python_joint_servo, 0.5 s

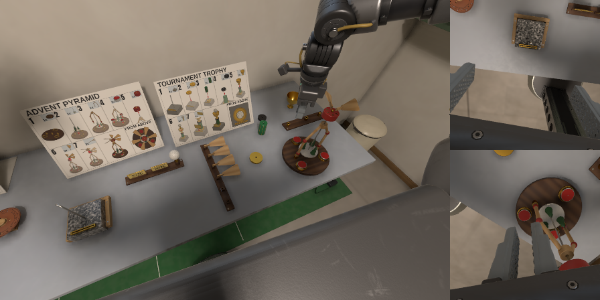R joints 122 46 -133 107 -69 15 90, 492 -398 1052, -3 -5 -100, 82 -57 1, 16. L joints -27 140 33 102 -74 40 133, 471 423 1249, 0 0 -100, 0 -100 0, 110. Torso joints 805. Base. Head -17 54. Camera 120 -21 1491, 56 -17 -81, -30 -96 0
right.servo_j([2.122, 0.806, -2.317, 1.863, -1.208, 0.258, 1.570])
right.gripper.move(0.016)
left.servo_j([-0.474, 2.436, 0.572, 1.774, -1.296, 0.706, 2.329])
left.gripper.move(0.110)
torso.move(0.805)
base.move(0.000, 0.000, 0.000)
head.move(-0.300, 0.951)

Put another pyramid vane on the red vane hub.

right.servo_j([1.989, 0.703, -2.219, 1.963, -1.154, 0.124, 0.914])
right.gripper.move(0.017)
left.servo_j([-0.474, 2.434, 0.571, 1.774, -1.296, 0.705, 2.329])
